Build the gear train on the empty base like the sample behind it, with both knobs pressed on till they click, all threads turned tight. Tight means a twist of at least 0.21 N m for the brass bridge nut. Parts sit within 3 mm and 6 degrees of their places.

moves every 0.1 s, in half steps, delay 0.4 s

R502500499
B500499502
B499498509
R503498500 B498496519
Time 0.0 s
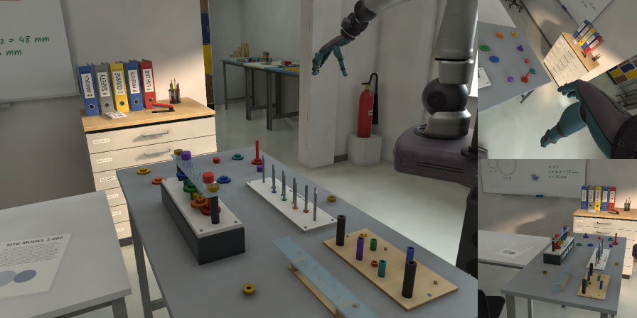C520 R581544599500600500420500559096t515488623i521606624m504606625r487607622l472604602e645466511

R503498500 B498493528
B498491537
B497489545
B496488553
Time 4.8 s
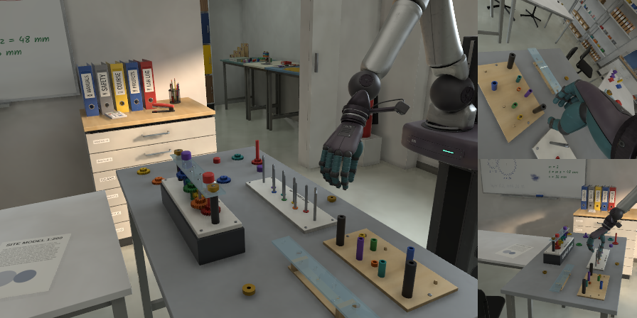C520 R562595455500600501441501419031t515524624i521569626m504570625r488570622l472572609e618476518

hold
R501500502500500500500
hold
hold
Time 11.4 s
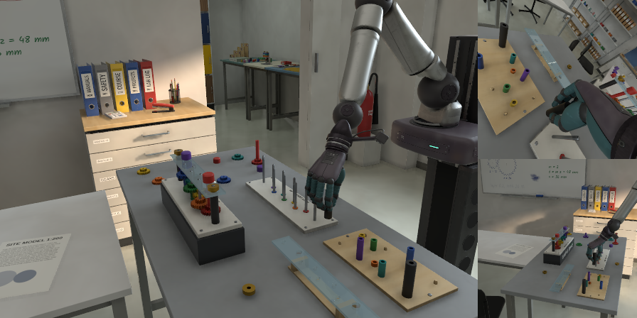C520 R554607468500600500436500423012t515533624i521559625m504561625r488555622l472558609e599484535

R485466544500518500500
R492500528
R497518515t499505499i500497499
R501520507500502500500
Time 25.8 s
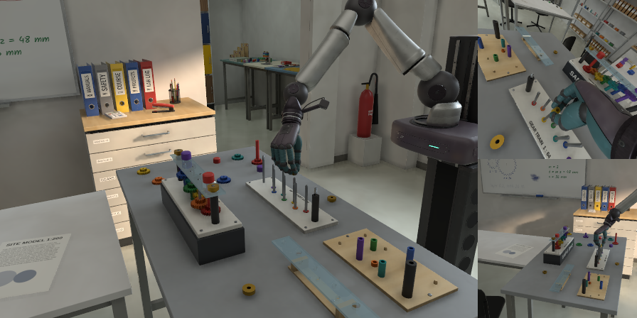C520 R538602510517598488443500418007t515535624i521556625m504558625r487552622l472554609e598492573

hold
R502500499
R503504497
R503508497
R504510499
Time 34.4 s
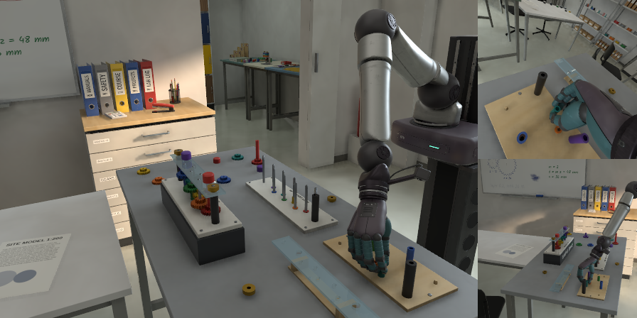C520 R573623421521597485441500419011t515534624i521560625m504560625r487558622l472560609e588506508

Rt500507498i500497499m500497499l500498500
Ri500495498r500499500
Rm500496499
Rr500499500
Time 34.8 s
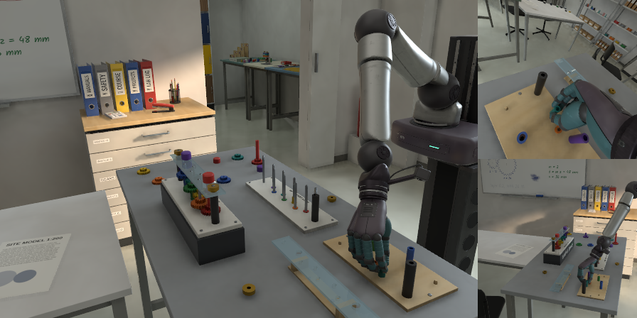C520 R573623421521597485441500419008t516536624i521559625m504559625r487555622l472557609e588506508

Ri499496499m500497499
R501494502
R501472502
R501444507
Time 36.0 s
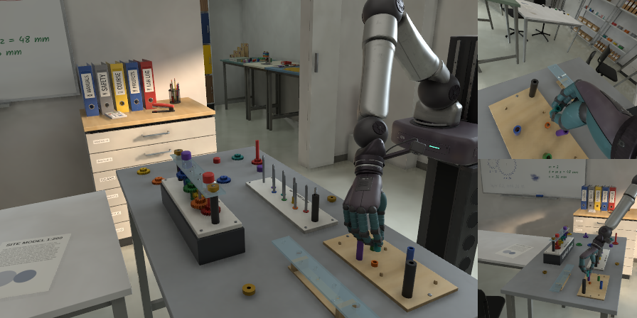C520 R569608430521597484441500419007t515536624i521558625m504558625r487554622l472556609e594492520

R452466626
R451468625500498500500
R452472626
R452476626
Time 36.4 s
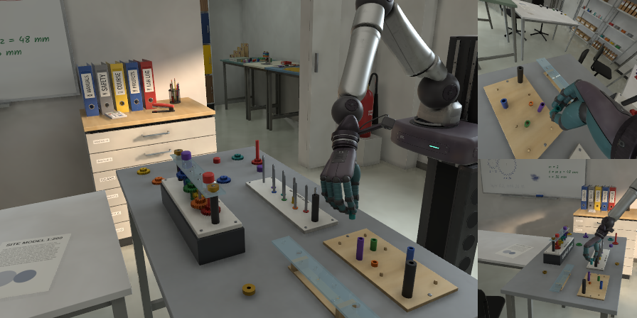C520 R561600452521597485442500419007t515536624i521558625m504558625r487554622l472556609e595487539

R452480626
R452484626
R452488629502498499500
R452490629
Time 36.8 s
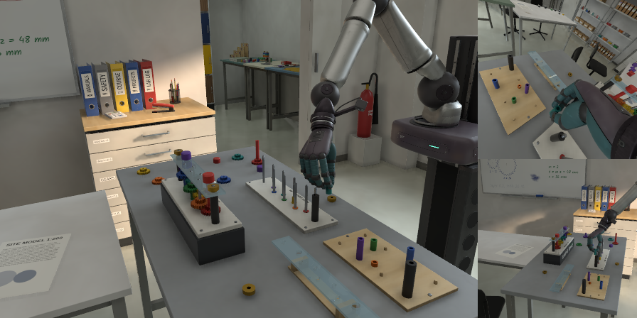C520 R551595475521597485442500418007t515536624i521558625m504558625r487554622l472556609e599485555

R452494629
R453498625500498500500
R459510613
R465524595
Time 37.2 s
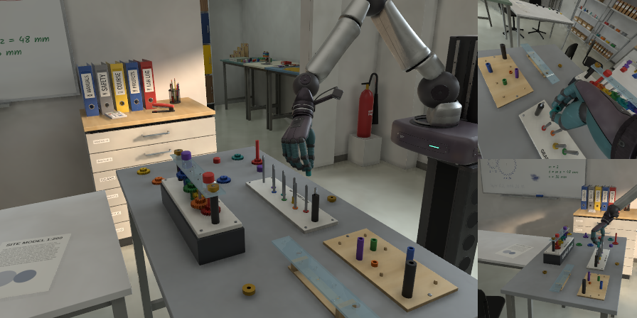C520 R542592497521597485443500418007t515536624i521558625m504558625r487554622l472556609e602486566

R478536560
R489542530
R498532510
R500516503501500502500
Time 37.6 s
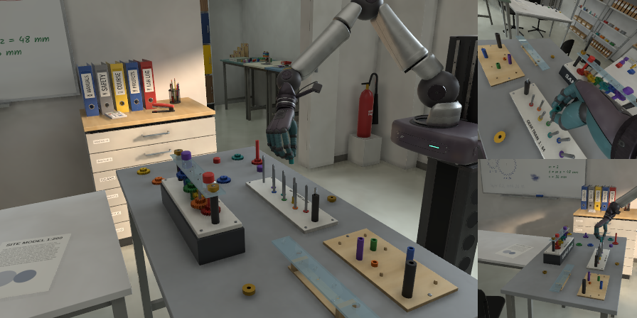C520 R534592519522597485444500417007t515536624i521558625m504558625r487554622l472556609e601490575

R503502500
hold
hold
hold
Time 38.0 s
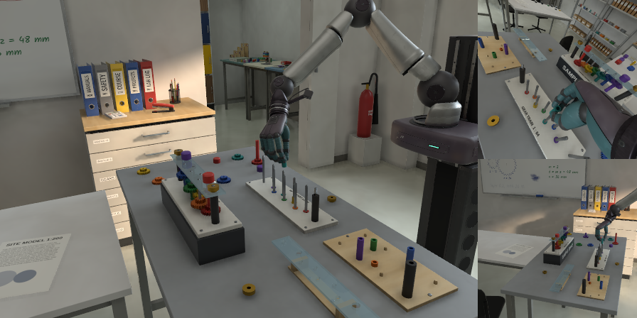C520 R531599525522596485444500417007t515536624i521558625m504558625r487554622l472556609e598494577

hold
R503498497
hold
R503498497
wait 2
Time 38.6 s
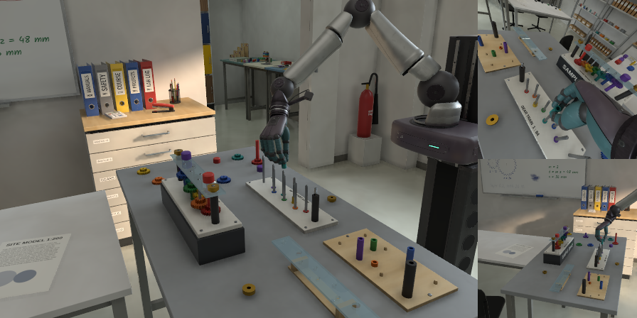C520 R532599525521597486444500417007t515536624i521558625m504558625r487554622l472556609e598494577

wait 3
R500500500
R498504501
R498508501
R500510500
R500512500
R502512499
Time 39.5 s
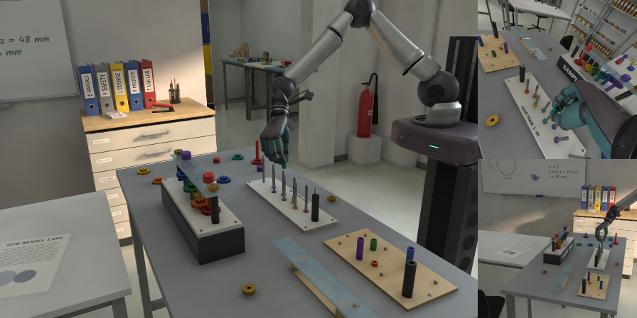C520 R531599525521597486444500417007t515536624i521558625m504558625r487554622l472556609e598494577

R503512500
R506510500
hold
hold
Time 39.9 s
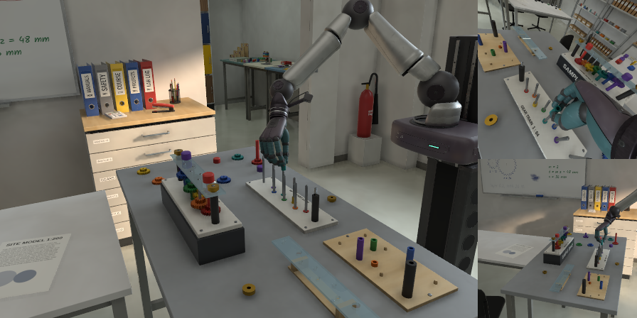C520 R531601525521597486444500417007t515536624i521558625m504558625r487554622l472556609e597495578

hold
R503522500e487512497
R503546500
R502568499
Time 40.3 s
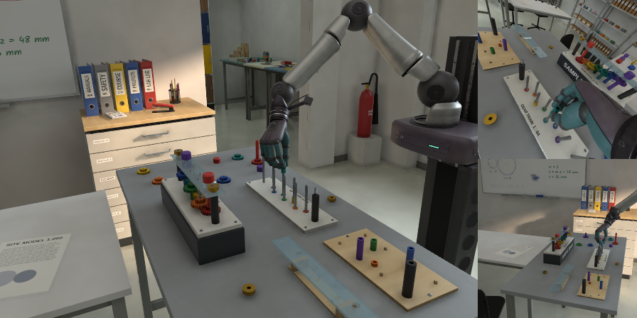C520 R531603525521597486444500417007t515536624i521558625m504558625r487554622l472556609e596496578

R502574499
R503570500
R503560500t500504499i500497499m500498499
R503540500t500501500i500499500m500499500
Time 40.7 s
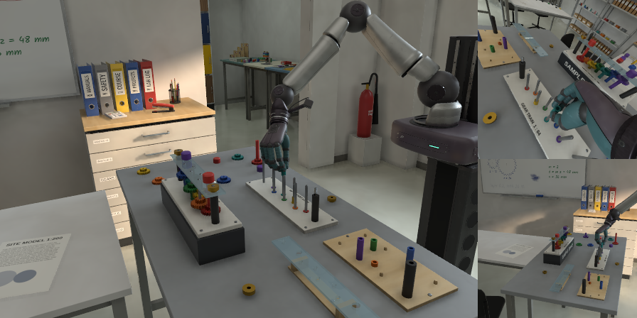C520 R531608525521597486444500417007t515536624i521558625m504558625r487554622l472556609e593500579

Rt500499500i500501500m500501500r500501500l500501500
Rt500497500i500503500m500504500r500504500l500504500
Rt500495500i500505500m500506500r500506500l500506500
R502500499
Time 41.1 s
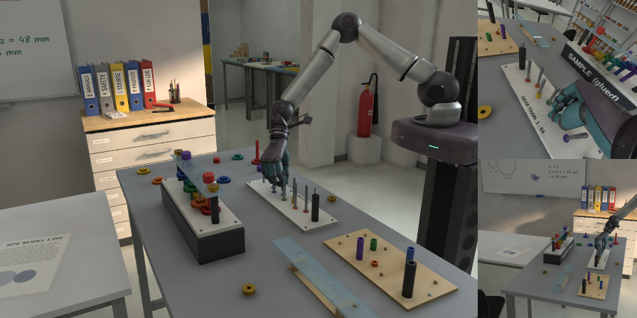C520 R531620525522597486444500417007t515536624i521558625m504558625r487554622l472556609e588508581

Ri500503500r500509500l500508500
Ri500502500m500502500l500507500
R503494500t500499500r500505500
R503470500
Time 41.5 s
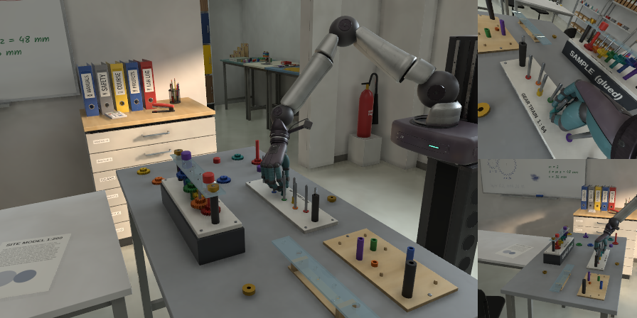C520 R531622525521597486444500417015t515532624i521562625m504562625r487558622l472560609e588508581

R503440500
R502406499t500499500l501500500
R503388497t500497500i500503500m500502500r500502500l501502500
R508392491500506500500
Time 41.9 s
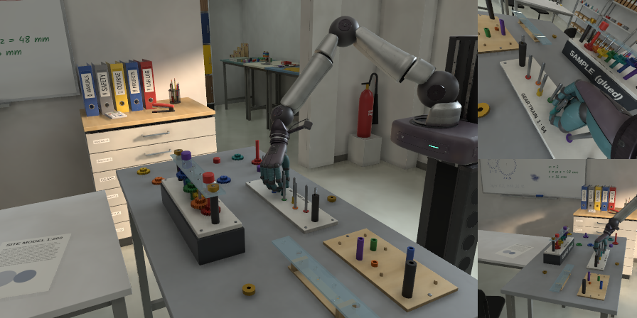C520 R531622525521597486444500417020t515530624i521564625m504565625r487565622l472567609e589507581

R516412479501512502500r500502500l500502500
R528442458503524500500
R536466441504532502500
R546486427505540503500
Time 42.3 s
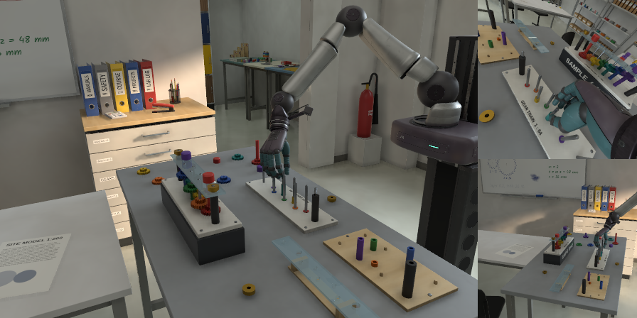C520 R531605525521597486444500417023t515528624i521566625m504566625r487566622l473569609e597496577

R549498422507542505500
R549502422507544505500
R549504422507544505500
R549504422507544505500
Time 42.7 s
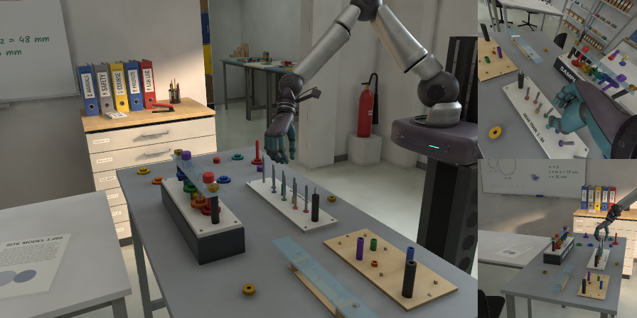C520 R536595517518597484432501427025t515527624i521567625m503567625r487568622l473570609e605485570

R549506422507544505500
R549504422507544505500e532472379
R549506422507544505500
R549508425505544503500
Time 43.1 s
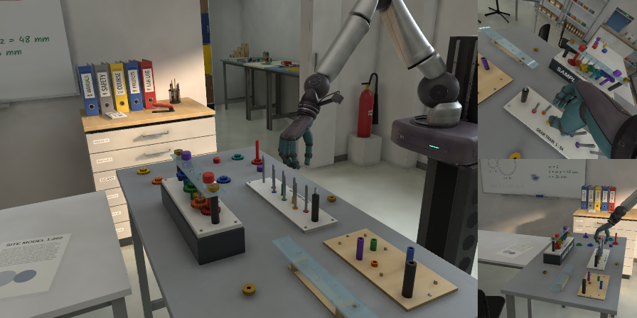C520 R544596502511598485414502449025t515527624i521567625m504567625r487568622l473570609e610478557

R548510423507544502500
R549514422508544501500e507510418
R551518421507544499500e491518430
R549522422506544498500
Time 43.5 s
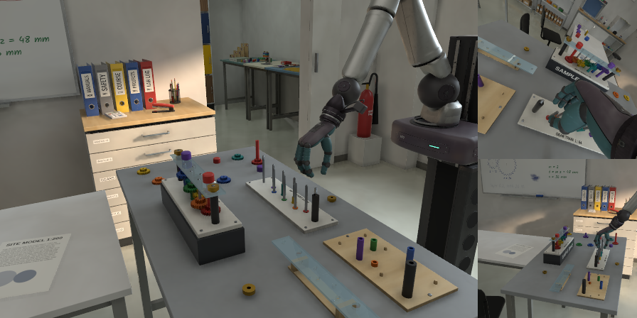C520 R553597488504599486403501474025t515527624i521567625m504567625r487568622l473570609e615474536

R548522423506544498500
R548522420509544498500
R549522422509544498500
R549524422509544498500
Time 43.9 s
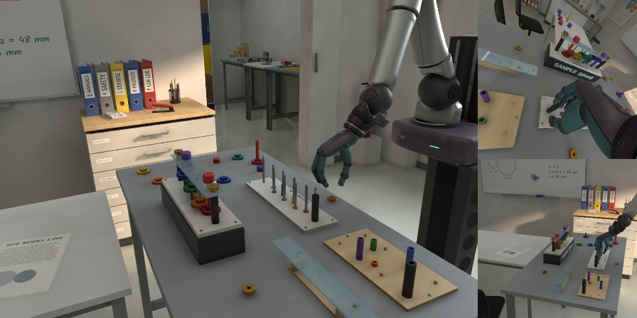C520 R561600474500599490400500502025t515527624i521567625m504567625r487568622l473570609e615477522

R548526423506544498500
R546532425506542498500
R543540430507540499500
R535548445504532499500
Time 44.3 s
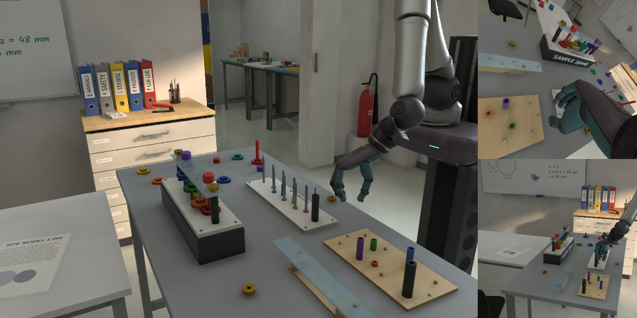C520 R569604460499600495404501529025t515527624i521567625m504567625r487568622l473570609e611484508

R523548465503520500500
R511534485500510500500
R505514496500504500500
hold
